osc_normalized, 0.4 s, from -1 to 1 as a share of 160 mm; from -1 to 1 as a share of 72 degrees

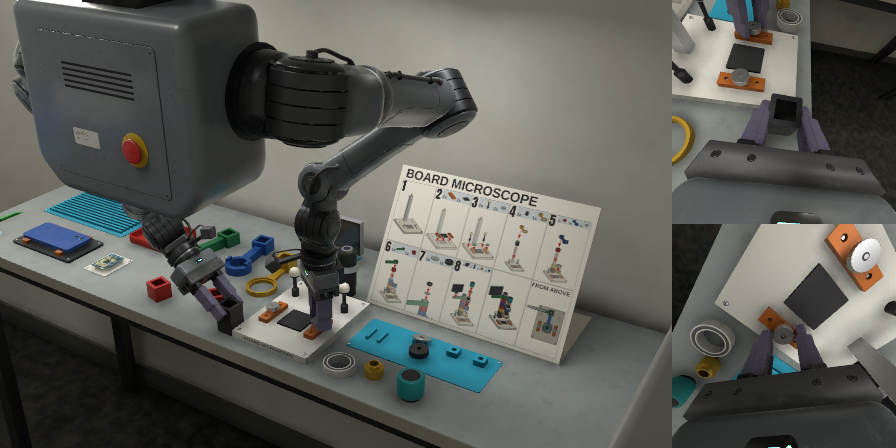R 322 -54 39, 0 0 -100, 61 79 0, 34. L 250 122 44, -3 -78 -62, -100 4 0, 40. Base. Camera -789 -844 914, 74 50 -44, 55 -83 -2

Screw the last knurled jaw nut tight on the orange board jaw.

[0.004, 0.005, 0.001, 0.000, -0.001, 0.184, 0.76, 0.000, 0.000, 0.000, 0.000, 0.000, 0.000, 0.38, 0.000, 0.000, 0.000]
